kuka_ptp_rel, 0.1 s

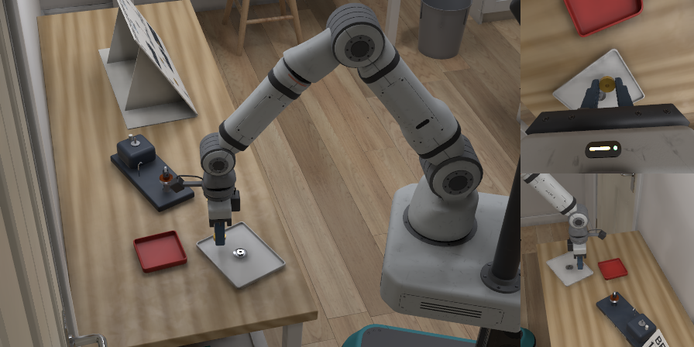R joints -18 30 111 0 39 0, 532 153 48, 0 0 -100, 31 -95 0, 27. Torso joints 437. Camera 166 1500 1356, 16 -76 -63, -98 -21 1

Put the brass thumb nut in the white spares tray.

PTP_REL {A1 -0.12, A2 0.53, A3 0.26, A4 0.00, A5 -0.79, A6 0.11}
GRIP(17.0)
